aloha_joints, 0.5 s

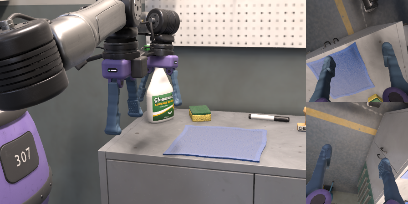R joints 101 5 -82 97 -78 97 -86, 373 50 221, 0 0 -100, 0 100 0, 100. L joints 61 97 -55 123 -74 91 -70, 318 428 160, -4 -16 -99, -99 13 2, 100. Torso joints 245. Camera 709 -754 485, -31 91 -26, 95 32 -3
[1.072, 1.701, -0.963, 2.150, -1.294, 1.589, -1.222, 1.00, 1.759, 0.085, -1.436, 1.694, -1.364, 1.694, -1.506, 1.00, 0.245]

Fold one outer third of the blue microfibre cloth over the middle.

[1.274, 1.623, -1.178, 2.124, -1.327, 1.627, -0.873, 1.00, 1.762, 0.084, -1.434, 1.692, -1.361, 1.697, -1.506, 1.00, 0.243]
